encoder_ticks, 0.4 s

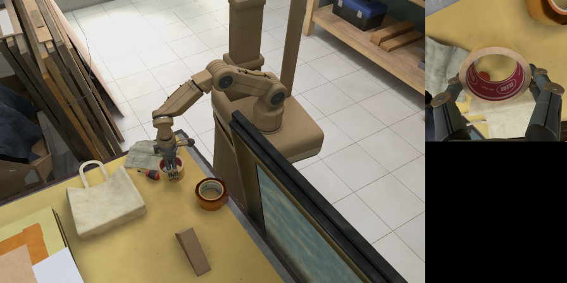R joints 85 48 75 -18 66 -97, 90 -382 89, 0 0 -100, 99 -11 0, 86, tips 0 -52 122, 10 49 123, -10 48 123. Torso joints 415. Camera 892 -524 1066, -64 24 -73, 37 93 -2
3019,2592,2906,1841,2804,943,86,0,-52,122,10,49,123,-10,48,123,415

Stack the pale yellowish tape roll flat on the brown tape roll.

2907,2470,3095,1867,2728,1224,71,0,-37,124,10,35,124,-10,35,123,415
